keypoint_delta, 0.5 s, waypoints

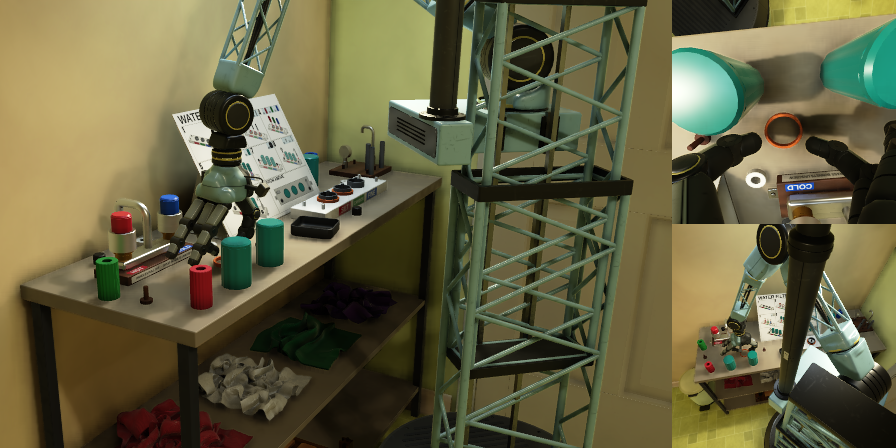R -210 514 1439, -1 100 -1, -57 -1 -82, 54, tips 0 -40 164, 30 124 157, 0 38 165, -30 124 157. Camera 1400, 1 30 95, 100 -3 0

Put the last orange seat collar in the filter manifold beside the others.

R500529500503500502499498494t500500499i500500500m500499500r500500500
